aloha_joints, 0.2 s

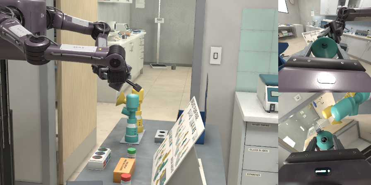R joints 67 37 -63 52 -83 53 -58, 570 -126 1160, -12 96 -26, -41 -28 -87, 55. L joints 78 31 -121 99 39 -10 -106, 553 -100 1160, 57 -82 0, -82 -57 0, 79. Torso joints 889. Base. Camera 920 -1736 1471, -16 96 -22, 98 17 3
[1.363, 0.532, -2.119, 1.729, 0.684, -0.183, -1.850, 0.72, 1.167, 0.646, -1.092, 0.915, -1.444, 0.919, -1.020, 0.50, 0.889, 0.000, 0.000, 0.000]

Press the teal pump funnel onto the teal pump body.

[1.362, 0.532, -2.119, 1.729, 0.684, -0.183, -1.850, 0.60, 1.167, 0.646, -1.092, 0.915, -1.444, 0.918, -1.019, 0.51, 0.889, 0.000, 0.000, 0.000]
